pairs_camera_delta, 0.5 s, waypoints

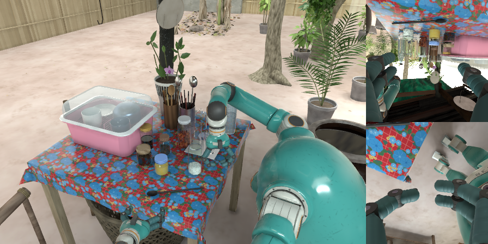R 139 174 1052, 8 91 40, 99 -12 9, 20, tips 0 -19 129, 12 18 131, -12 18 130. L -128 307 916, 16 -17 97, -99 -7 15, 95, tips 0 57 146, 12 -55 147, -12 -55 147. Camera 886, -1 -86 -50

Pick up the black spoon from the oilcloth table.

R: position x=-27 y=+35 z=+58 rotation rx=+4.5 ry=+28.9 rz=+17.3 grip=-1 thumb thumb_x=+0 thumb_y=+0 thumb_z=+0 index index_x=+0 index_y=+0 index_z=-1 middle middle_x=+0 middle_y=+1 middle_z=+0 | L: position x=+0 y=+0 z=+0 grip=+1 thumb thumb_x=+0 thumb_y=+0 thumb_z=+0 index index_x=+0 index_y=+0 index_z=+0 middle middle_x=+0 middle_y=+0 middle_z=+0
